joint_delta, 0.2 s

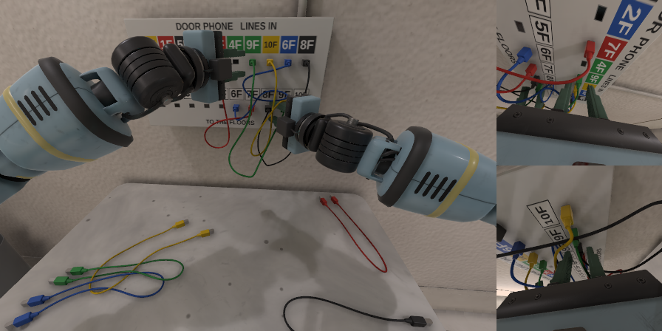R joints 124 31 -81 93 10 -35 -14, 739 -44 1060, 88 47 1, 1 0 -100, 28. L joints 126 28 -66 89 -142 37 136, 726 41 1165, 84 -54 0, 0 0 100, 28. Torso joints 282. Base. Head 2 31. Camera 241 3 1206, 86 3 -51, 3 -100 0

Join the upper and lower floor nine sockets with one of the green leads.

R501482501468508512485501 L499500500500499500500500 B500500500
